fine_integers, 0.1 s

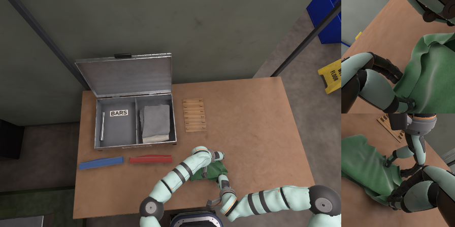R 444 -62 902, 0 0 -100, 98 -21 0, 0, tips 11 37 104, 18 40 105, 4 37 105. L 556 -69 862, 0 0 -100, -18 98 0, 39, tips 12 -13 104, 18 -65 105, 3 -64 105. Base. Camera 447 172 1891, 34 -3 -94, -9 -100 0
44441,-6159,90234,24428,19718,-8,0,1130,3749,10426,1829,3973,10471,370,3655,10453,55570,-6915,86222,-2759,31272,-36,3852,1247,-1339,10429,1766,-6468,10541,303,-6435,10494,0,0,0

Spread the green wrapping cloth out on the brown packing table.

44441,-6170,90237,24431,19715,-13,0,1759,6872,8591,1484,1890,9210,501,2726,9823,55596,-6837,85963,-2761,31273,-32,3857,1194,-1302,10435,1769,-6545,10553,307,-6443,10490,-9,-13,0
